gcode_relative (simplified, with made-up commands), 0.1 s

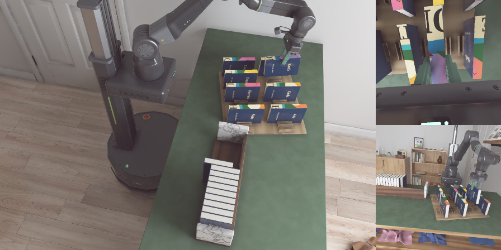R 687 122 202, -18 -5 -98, -23 97 -1, 24. Base. Camera 531 -1148 1281, -14 59 -80, 97 23 0

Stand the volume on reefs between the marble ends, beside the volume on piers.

G91 G1 X-8.2 Y-15.1 Z14.9 A0.3 B-3.5 C-0.4 S0.0
